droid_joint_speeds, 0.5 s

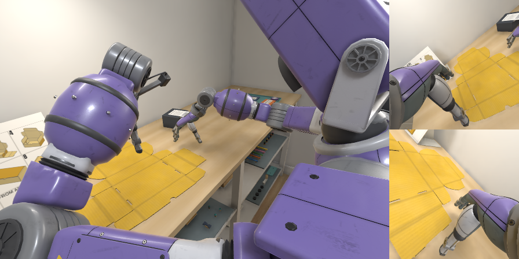R joints 92 41 -48 75 61 -70 2, 657 -252 62, -6 -3 -100, 93 35 -7, 96, tips 15 -12 123, 21 106 124, 4 106 125, -13 107 122. L joints 112 31 -51 109 56 -108 55, 546 95 258, -1 1 -100, -100 5 1, 96, tips 15 12 123, 21 -106 124, 4 -106 125, -13 -107 122. Torso joints 355. Base. Camera 109 324 516, 59 -67 -45, -77 -64 -4

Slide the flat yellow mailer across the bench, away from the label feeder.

[-0.08, -0.01, -0.01, -0.03, -0.02, 0.10, -0.02, 0.00, 0.000, 0.000, 0.000, 0.000, 0.000, 0.000, 0.000, 0.000, 0.000, 0.000, 0.000, 0.000, -0.28, 0.24, -0.04, -0.47, 0.10, 0.72, -0.89, 0.00, 0.000, 0.000, 0.000, 0.000, 0.000, 0.000, 0.000, 0.000, 0.000, 0.000, 0.000, 0.000, 0.001, 0.000, 0.000, 0.000]
